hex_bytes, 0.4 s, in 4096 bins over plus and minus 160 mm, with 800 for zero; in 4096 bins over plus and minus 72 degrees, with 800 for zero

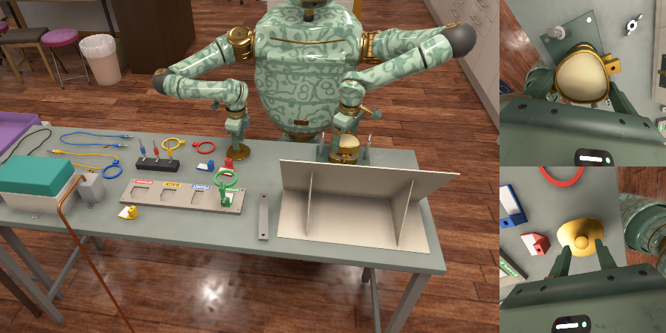R -77 803 1016, -1 100 1, 28 -1 96, 45. L 289 765 956, 0 100 0, -70 0 -72, 96. Base. Camera 855, -3 67 74, 100 4 0

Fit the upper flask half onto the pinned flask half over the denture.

80080080080080080097B80080687780080080039E800800800
